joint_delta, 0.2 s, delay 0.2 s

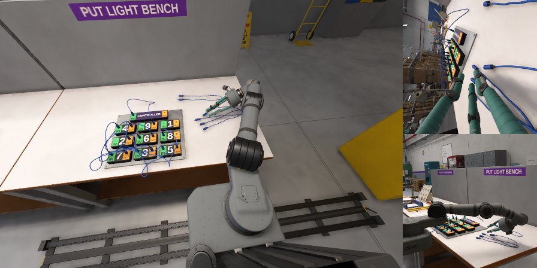R joints 7 18 86 30 -1 136 29, 631 22 55, -16 89 -42, 88 -6 -46, 29. Torso joints 698. Base. Head -8 55. Camera 12 158 713, 57 -8 -82, -14 -99 0

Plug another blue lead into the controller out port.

R497505505497503490506500 B500500500 E499500
